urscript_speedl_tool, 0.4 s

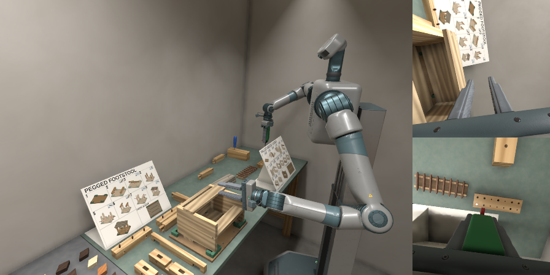R 478 591 1781, 0 100 0, 60 0 80, 42. L 76 562 977, -81 11 58, -8 -99 7, 34. Base. Camera 823, 0 31 95, 100 -1 0

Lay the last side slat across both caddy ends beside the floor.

speedl(in_tool([-0.004, 0.014, 0.068, 0.00, 0.00, 0.00]), a=5) # right
rq_move(192) # right
speedl(in_tool([0.000, 0.000, 0.001, 0.00, 0.00, 0.00]), a=5) # left
rq_move(188) # left
set_base([0.000, 0.000, 0.000])
